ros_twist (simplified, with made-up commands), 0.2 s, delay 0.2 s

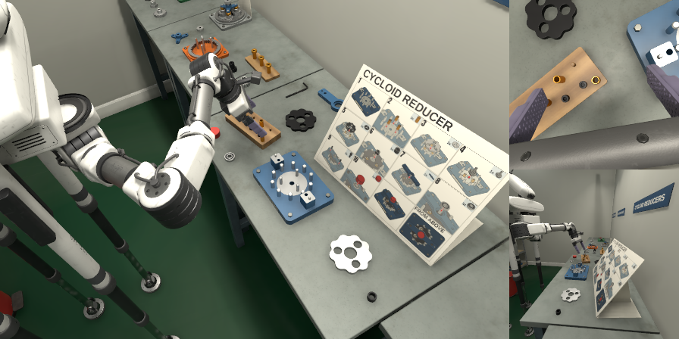R 686 -25 125, 48 -7 -88, -18 -98 -2, 110. Base. Camera 411 -754 846, 21 60 -77, 90 -42 -9

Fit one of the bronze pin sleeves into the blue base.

twist: {linear: {x: 0.002, y: 0.000, z: -0.004}, angular: {x: -0.01, y: 0.00, z: 0.02}}
gripper: {position: 0.110}
cmd_vel: {linear: {x: 0.000, y: 0.000}, angular: {z: 0.00}}
